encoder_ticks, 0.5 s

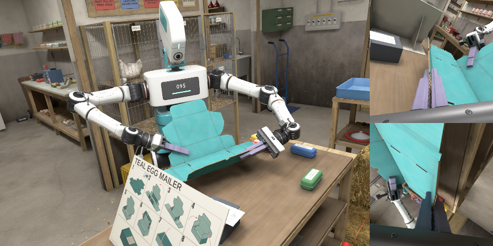R joints 105 60 -129 113 -11 28 47, 432 -81 140, 12 88 -46, -83 -16 -53, 2. L joints 73 40 -91 55 -11 69 -70, 581 113 143, 4 -98 -21, -83 -16 54, 3. Torso joints 398. Base. Camera 1477 -339 671, -91 23 -34, 28 95 -10
3248,2732,575,3331,1925,2365,2582,2,2876,2503,1017,2678,1920,2830,1247,3,398,0,0,2048

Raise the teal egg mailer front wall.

3206,2631,557,3248,1935,2386,2790,0,2823,2458,1052,2618,1860,2842,993,0,397,0,0,2048
